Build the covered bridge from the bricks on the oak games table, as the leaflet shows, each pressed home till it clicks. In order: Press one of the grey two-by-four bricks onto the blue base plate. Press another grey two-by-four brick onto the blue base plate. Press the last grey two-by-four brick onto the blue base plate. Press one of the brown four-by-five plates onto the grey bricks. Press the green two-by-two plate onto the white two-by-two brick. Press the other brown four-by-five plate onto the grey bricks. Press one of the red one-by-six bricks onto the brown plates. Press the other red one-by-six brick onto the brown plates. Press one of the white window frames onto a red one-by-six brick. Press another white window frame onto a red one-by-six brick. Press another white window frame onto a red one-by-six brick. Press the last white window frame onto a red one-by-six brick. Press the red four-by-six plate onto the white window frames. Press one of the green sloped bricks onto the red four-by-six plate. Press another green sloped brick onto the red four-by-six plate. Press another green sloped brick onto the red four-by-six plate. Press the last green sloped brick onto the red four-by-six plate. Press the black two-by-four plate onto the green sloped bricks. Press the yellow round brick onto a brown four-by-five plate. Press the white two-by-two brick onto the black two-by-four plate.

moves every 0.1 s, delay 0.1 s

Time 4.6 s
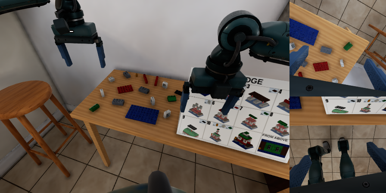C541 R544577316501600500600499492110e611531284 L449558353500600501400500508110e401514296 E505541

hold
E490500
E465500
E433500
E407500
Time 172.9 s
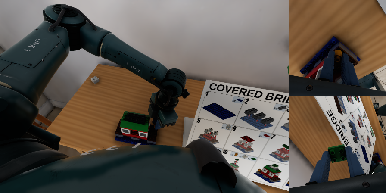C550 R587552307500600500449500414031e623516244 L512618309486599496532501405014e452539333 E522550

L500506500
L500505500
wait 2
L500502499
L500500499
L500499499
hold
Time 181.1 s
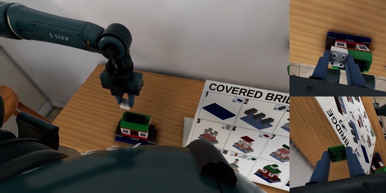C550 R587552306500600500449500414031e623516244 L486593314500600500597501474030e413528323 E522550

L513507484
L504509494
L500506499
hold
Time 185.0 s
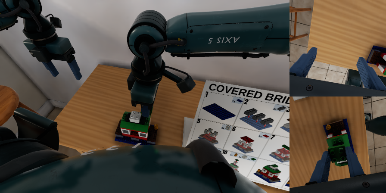C550 R500586304502600500476500403031e572522287 L432579335501600500598499480080e378540286 E522550

R488514504501499501500
R498508502
R501503501
L500500500
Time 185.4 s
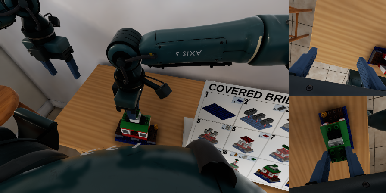C550 R493593306501600501479501402031e564526289 L432579336500600500598500480080e378540286 E522550

hold
hold
R501503501
R502506501499499500500
R501507501
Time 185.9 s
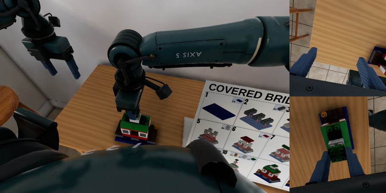C550 R493594306501600501479501402031e565526289 L432579336500600500598500480080e378540286 E522550

R500506500
R500507500
R500508500
R500509500
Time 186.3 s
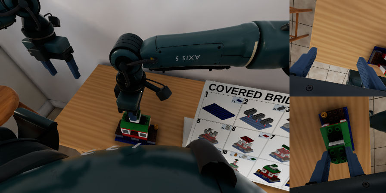C550 R493595307501600501480501402031e565527290 L432579336500600500598500480080e378541286 E522550

R500508500
R500506500
R500504500
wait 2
R500501500
R500499500
R500498499
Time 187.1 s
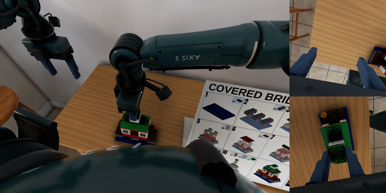C550 R493595306501600500480500402031e565527290 L432579336500600500598500480080e378540286 E522550

R501498499501500501500
R501501500
R500504500
R500506500
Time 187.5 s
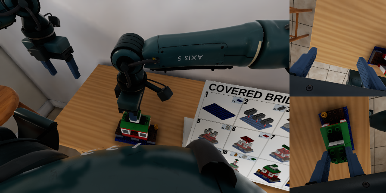C550 R493595306500600501480501402031e565527290 L432579336500600500598500480080e378540286 E522550

R500507500
R500508500
hold
R500502500
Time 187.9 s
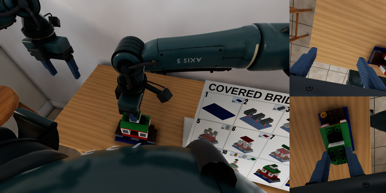C550 R493596306500600501480501402031e565528290 L432579336500600500598500480080e378540286 E522550

R500500500
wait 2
R500500500499500500510
R500500500499500500507
hold
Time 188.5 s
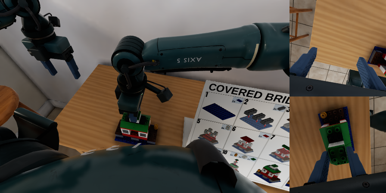C550 R493596306500600500480500402039e565528290 L432579336500600500598500480080e378540286 E522550

hold
R499498500
R500490500
R502481500500500500540
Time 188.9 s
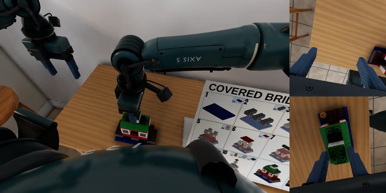C550 R493596306500600500480500402038e565528290 L432579336500600500598500480080e378540286 E522550

R510471499501500500540
R520465497500500500536
R532461495
R541461494
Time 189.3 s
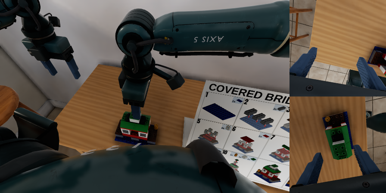C550 R499583305500600501480501402066e570522288 L432579336500600500598500480080e378540286 E522550

R547460493
R548462493
R548462493e539483474
R546463493
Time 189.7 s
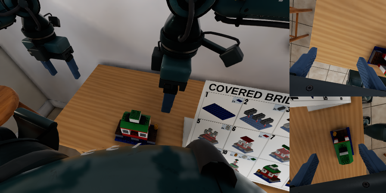C550 R518567303500600501480500402080e587515280 L432579336500600500598500480080e378540286 E522550

R538469494
R530477496
R516488498
hold
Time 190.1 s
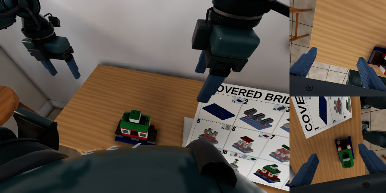C550 R533555301500600500480500402080e600511270 L432579336500600500598500480080e378540286 E522550

R500500500
R500500501500500499500
hold
hold
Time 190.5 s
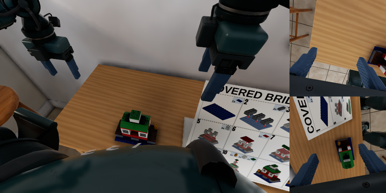C550 R533554301500600500480500402080e601510269 L432579336500600500598500480080e378540286 E522550

hold
hold
hold
hold
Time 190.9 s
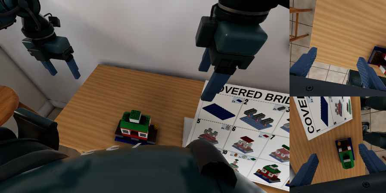C550 R533554301501600500480500402080e601510269 L432579336500600500598500480080e378540286 E522550

hold
hold
hold
hold
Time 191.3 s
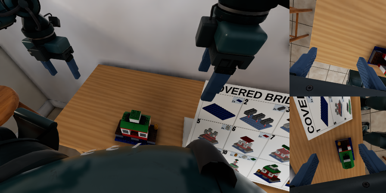C550 R533554301501600500480500402080e601510269 L432579336500600500598500480080e378540286 E522550

done
